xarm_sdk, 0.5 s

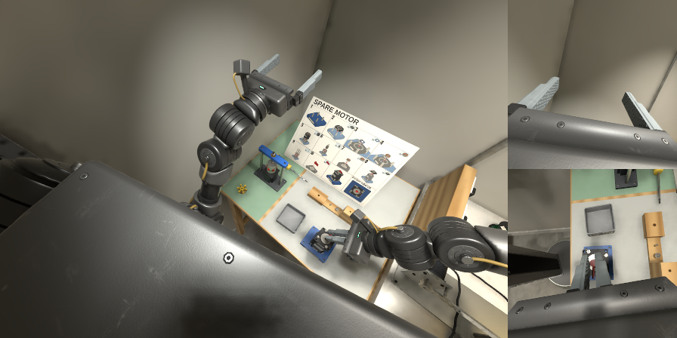R 345 -128 152, 6 55 -84, 99 -11 0, 11. L 544 138 522, 93 -30 20, -32 -95 7, 110. Base. Camera 112 31 769, 48 24 -85, 44 -90 0
right.set_servo_cartesian([345.5, -128.1, 151.8, 179.8, -33.3, 83.7])
right.set_gripper_position(82)
left.set_servo_cartesian([543.8, 138.0, 521.9, 19.6, -77.5, 142.3])
left.set_gripper_position(850)
base.move(0.0, 0.0, 0.0)

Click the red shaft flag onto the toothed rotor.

right.set_servo_cartesian([345.0, -127.7, 149.3, 179.8, -33.4, 84.1])
right.set_gripper_position(0)
left.set_servo_cartesian([544.0, 137.8, 521.8, 19.6, -77.5, 142.3])
